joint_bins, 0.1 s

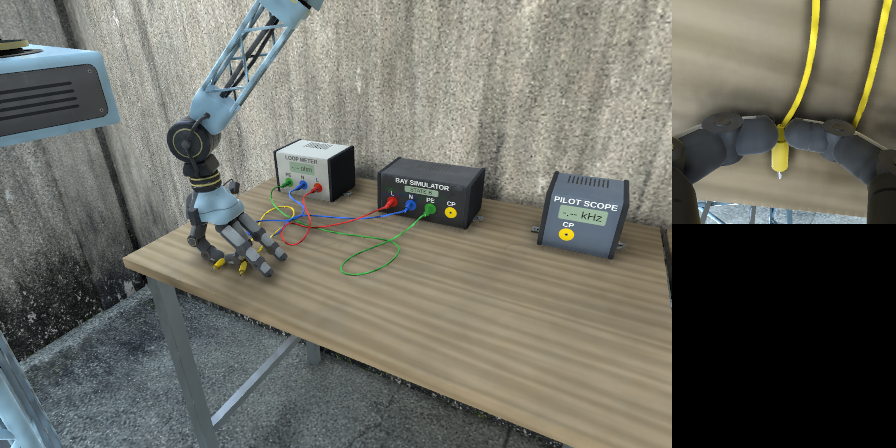R joints 17 77 29 138 45 -45 19, 364 91 2, 2 -4 -100, 42 -90 4, 4, tips 0 -16 156, 30 124 158, 0 11 159, -30 124 158. Torso joints 782. Camera 15 -660 489, 60 66 -46, 72 -69 -5

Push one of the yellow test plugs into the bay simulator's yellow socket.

128 128 128 128 128 128 128 1 128 128 128 128 126 130 128 128 128 128 127 129 128
